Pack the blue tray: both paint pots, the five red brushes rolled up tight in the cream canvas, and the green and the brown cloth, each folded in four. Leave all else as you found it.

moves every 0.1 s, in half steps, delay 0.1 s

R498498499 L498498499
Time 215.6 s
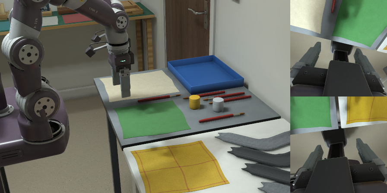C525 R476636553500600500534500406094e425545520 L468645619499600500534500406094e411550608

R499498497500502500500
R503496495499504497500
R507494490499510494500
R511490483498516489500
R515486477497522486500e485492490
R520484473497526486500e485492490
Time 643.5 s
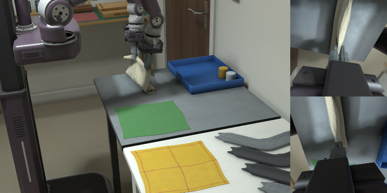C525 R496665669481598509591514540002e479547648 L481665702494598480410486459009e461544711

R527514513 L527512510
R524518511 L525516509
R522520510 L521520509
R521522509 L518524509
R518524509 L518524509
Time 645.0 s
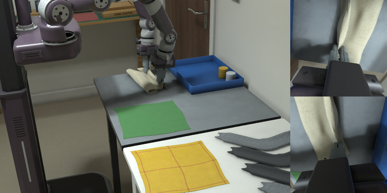C525 R508685674481598509591513540002e485570651 L492685707494598480410486459009e469565714

R496504499
L498500499
hold
hold
R498498499500500500514 L498498499498500499507
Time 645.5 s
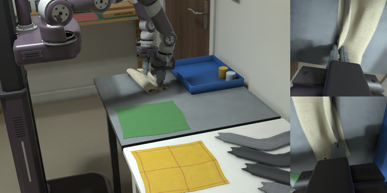C525 R507686674481598509591513540002e485570651 L492686707494598480410486459009e469565714

hold
hold
hold
R498498499500500500506 L498498499500500500506
R500498500 L500498500
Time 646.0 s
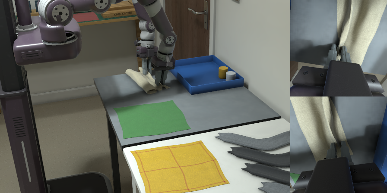C525 R507686674481598509591513540022e485570651 L492686707494598479410486459022e469565714

R502498501500500500504 L502498501500500500504
R504494501 L503494502
R504488501499500497513 L503488502501500498513
R502476501502500494500 L502476501503500495500
R494466498503500492512 L495466497504500491513
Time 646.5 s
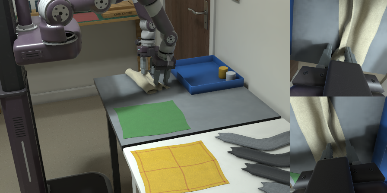C525 R508685674482598509591513540039e485568651 L493685708495598480410487459039e468563714

R486460493504500491500 L486462493505500489500
R474464488505500489508 L474464488505500489507
R463478483504500491500 L465476484504500491500
R457492479502500494505 L457492482502500494505
R457498479502500497500 L455500480502500497500
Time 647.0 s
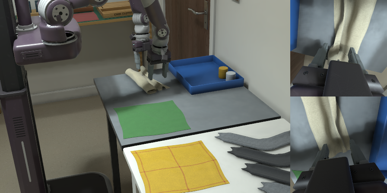C525 R503678672491599513591503540064e482556651 L488677705504599484409497459064e466553711

R462500482502500497500 L460502484502500497500
R469500485502500497500 L470502488502500497500
R480498490 L478500493
R490500493 L488498497
R497500498498500499503 L494500498500500500503
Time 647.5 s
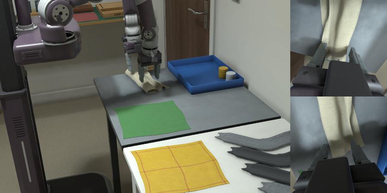C525 R495678668493599514591500540063e481554650 L481677702506599485409500459063e465552709

L497500498
hold
hold
hold
R496498499501500498500 L498500499502500497500
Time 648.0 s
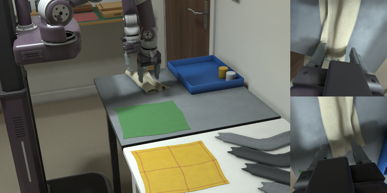C525 R495678668494599514591500540066e480554651 L480678702506599485409499459066e465552709

R497498501501500496497 L498500499505500496500
R496500502500500488500 L498498499509500494500
R496500499498500484500 L494500498513500492497
R493500496496500483500 L489500498515500491500
R493500496496500481500 L487500498517498489500
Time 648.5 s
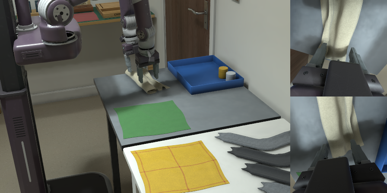C525 R495678669503599513591492540063e478553653 L481678702512599494409509459063e458552704

R491500496497500479500 L487502498518498490500
R486502493497502479497 L485502497518498490500
R484504492494502487500 L487504498515500495500
R490508493492500497500 L491506499508500503496e484514492
R497510498492500505500 L497508501502500508500
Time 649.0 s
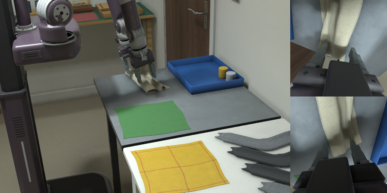C525 R493678668517598509589481541060e466555651 L478679702518598507410519460060e443557699

R500508500495500508500 L500508500498500511500
R500504500495500511500 L497506501496500509500
R498502499496500509500 L496504499495500508500
R493504496497500508500 L496504499495500508500
R494502498498500503500 L496502499
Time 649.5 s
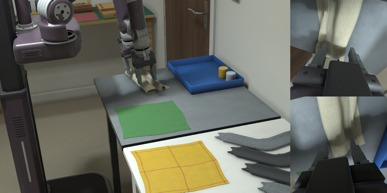C525 R494680668509600505591490541060e475554657 L478680702509600504409510460059e454556700

R497500498499500502500
hold
hold
hold
R497498501
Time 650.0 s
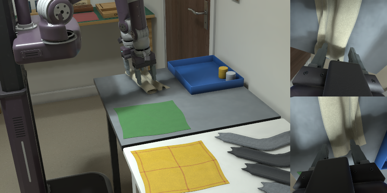C525 R493680668508600504591491541060e476554657 L478680702509600503409509460059e455556700

Re493502496
Re493504493
Re488506490
R498500499499500502497e485508486 L498498499
R499502497497500505500 L503498499498500506500
R499504497495500511500 L501502498495500511500
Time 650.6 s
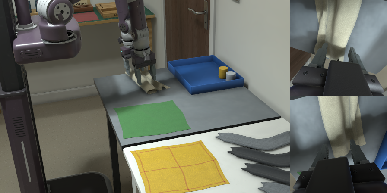C525 R493680668508600504591491541057e476554658 L478680702508600503409509460059e457555700

R500506500496500514500e497516491 L498508499495500511500
R499506502496500514500e490518486 L496508499497500508500
R498502503494500513500e485516486 L496502499497500505500
R498496503e484514485 Le507500504
R499498502492500512500e481516485 L496500499e496504502
